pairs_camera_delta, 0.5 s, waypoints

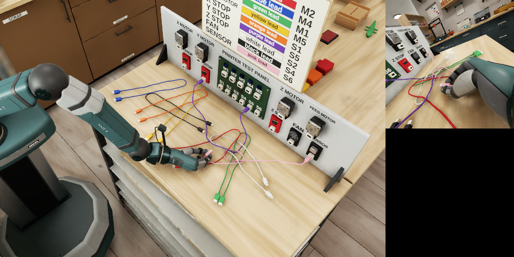R 49 90 1201, 75 -18 64, 59 63 -51, 2, tips 17 35 124, 16 58 125, 6 44 66. Base. Camera 1009, -1 -62 -78

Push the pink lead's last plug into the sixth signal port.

position x=+2 y=-11 z=-13 rotation rx=+0.1 ry=+0.2 rz=+0.1 grip=-2 thumb thumb_x=+0 thumb_y=+12 thumb_z=-4 index index_x=+2 index_y=-10 index_z=-3 middle middle_x=+0 middle_y=+1 middle_z=-2 | base forward=+0 left=+0 turn_left=+0.0
